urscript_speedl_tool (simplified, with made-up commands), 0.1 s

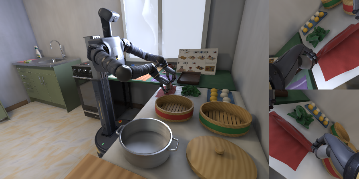R 200 456 984, 0 100 0, 96 -1 -29, 0, tips 13 49 120, 20 56 125, 4 54 124, -12 51 122, -28 52 109. L 296 456 1194, 0 100 -1, -84 0 54, 0, tips 17 -44 123, 22 -59 126, 5 -55 125, -13 -50 122, -28 -52 109. Base. Camera 521, -3 39 92, 100 8 0

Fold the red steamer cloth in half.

right: speedl(in_tool([0.008, -0.047, 0.042, 0.00, 0.00, 0.00]), a=5)
right: rq_move(255)
right: set_thumb([0.000, 0.000, 0.000])
right: set_index([0.000, 0.000, 0.000])
right: set_middle([0.000, 0.000, 0.000])
right: set_ring([0.000, 0.000, 0.000])
right: set_little([0.000, 0.000, 0.000])
left: speedl(in_tool([0.007, 0.041, 0.049, 0.00, 0.00, 0.00]), a=5)
left: rq_move(255)
left: set_thumb([0.000, 0.000, 0.000])
left: set_index([0.000, 0.000, 0.000])
left: set_middle([0.000, 0.000, 0.000])
left: set_ring([0.000, 0.000, 0.000])
left: set_little([0.000, 0.000, 0.000])
set_base([0.000, 0.000, 0.00])
